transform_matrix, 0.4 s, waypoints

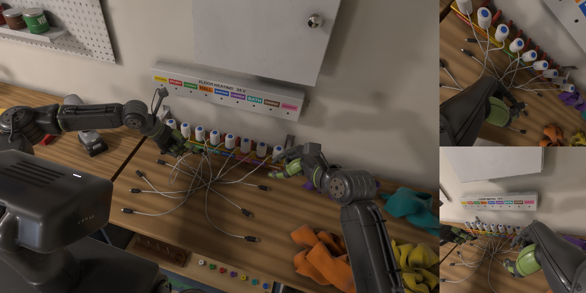R 438 -280 310, 1 72 -69, 100 0 2, 15, tips 15 26 124, 15 68 126, 6 43 75, -10 40 66, -22 39 60. L 516 -21 199, -2 -91 -41, -52 -35 78, 2, tips 16 -35 124, 16 -58 125, 6 -45 63, -10 -43 56, -22 -42 51. Base. Camera -59 -299 875, 66 22 -72, 33 -94 1
right matrix: -0.013 1.000 0.009 0.438 0.693 0.002 0.721 -0.280 0.721 0.016 -0.693 0.310; gripper: 0.015; thumb: 0.015 0.026 0.124; index: 0.015 0.068 0.126; middle: 0.006 0.043 0.075; ring: -0.010 0.040 0.066; little: -0.022 0.039 0.060
left matrix: 0.856 -0.517 -0.018 0.516 -0.228 -0.346 -0.910 -0.021 0.464 0.783 -0.414 0.199; gripper: 0.002; thumb: 0.016 -0.035 0.124; index: 0.016 -0.058 0.125; middle: 0.006 -0.045 0.063; ring: -0.010 -0.043 0.056; little: -0.022 -0.042 0.051
base: 0.000 0.000 0.000

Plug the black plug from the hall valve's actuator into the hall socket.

right matrix: -0.013 1.000 0.010 0.437 0.693 0.002 0.721 -0.280 0.721 0.016 -0.693 0.310; thumb: 0.015 0.025 0.124; index: 0.015 0.068 0.125; middle: 0.006 0.043 0.074; little: -0.021 0.039 0.060
left matrix: 0.933 -0.233 0.273 0.570 0.184 -0.344 -0.921 0.012 0.308 0.910 -0.278 0.230; gripper: 0.000; thumb: 0.017 -0.047 0.120; index: 0.018 -0.046 0.121; middle: 0.006 -0.045 0.062; ring: -0.011 -0.042 0.056; little: -0.021 -0.041 0.051
